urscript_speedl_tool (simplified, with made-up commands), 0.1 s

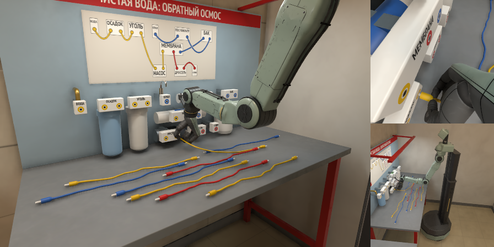R -35 349 1046, -65 76 7, 71 56 43, 0, tips 23 45 127, 25 66 129, 8 52 82, -13 49 73. Base. Camera 396, 0 24 97, 100 1 0

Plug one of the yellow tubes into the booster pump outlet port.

speedl(in_tool([0.040, -0.007, 0.012, 0.00, 0.00, 0.00]), a=5)
rq_move(255)
set_thumb([0.000, 0.000, 0.000])
set_index([0.000, 0.000, 0.000])
set_middle([0.000, 0.000, 0.000])
set_ring([0.000, 0.000, 0.000])
set_base([0.000, 0.000, 0.00])
